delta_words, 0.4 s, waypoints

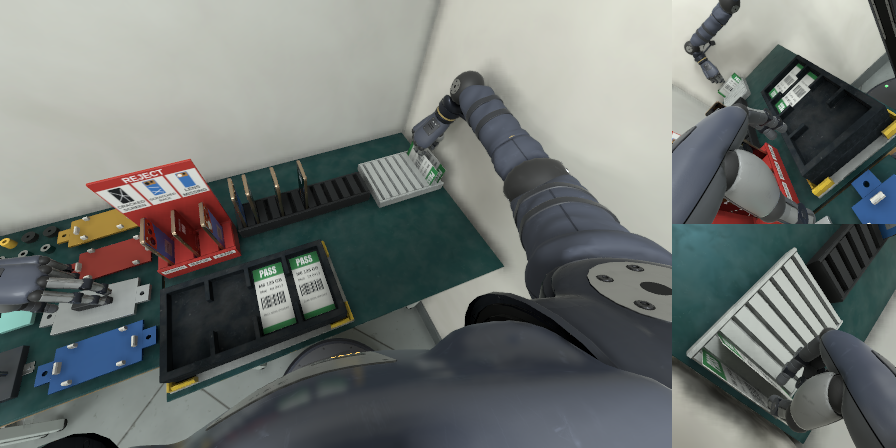R 296 561 623, 32 86 39, -84 45 -31, 4, tips 15 33 124, 16 61 125, 6 43 75, -10 40 66, -21 39 60. L -475 462 116, 17 98 6, -97 17 -17, 90, tips 15 6 124, 24 -100 125, 6 -99 125, -10 -40 66, -22 -39 60. Base. Camera 674, 0 85 52, 100 0 0

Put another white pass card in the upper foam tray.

R left 5 down 25 away 4 tipaway 0 close 2t500503500i500498500m500500499r500500501l500500500 L near 1 tipaway 0t500500500i500500500m500500500r500500500l501500499 B500500500
